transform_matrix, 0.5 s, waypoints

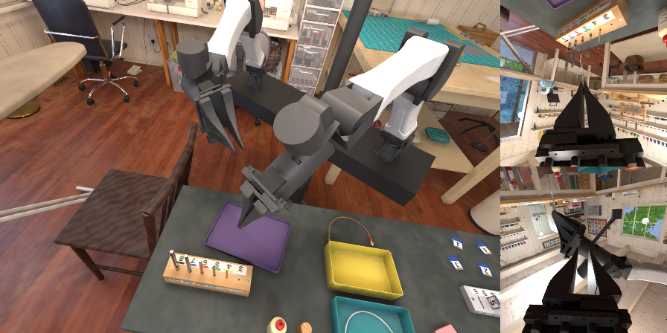R 554 76 226, 22 97 -7, -95 23 20, 17. L 650 198 178, 77 -15 -63, 4 98 -19, 2. Camera 821 329 547, -55 -43 -72, -69 72 9
right matrix: -0.211 -0.953 0.215 0.554 -0.023 0.225 0.974 0.076 -0.977 0.201 -0.069 0.226; gripper: 0.017
left matrix: -0.642 0.036 0.766 0.650 -0.124 0.981 -0.150 0.198 -0.756 -0.191 -0.626 0.178; gripper: 0.002

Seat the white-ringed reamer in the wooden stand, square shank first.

right matrix: -0.209 -0.954 0.215 0.554 -0.023 0.225 0.974 0.076 -0.978 0.199 -0.069 0.226
left matrix: -0.617 0.035 0.786 0.674 0.014 0.999 -0.033 0.235 -0.786 -0.009 -0.618 0.109; gripper: 0.000
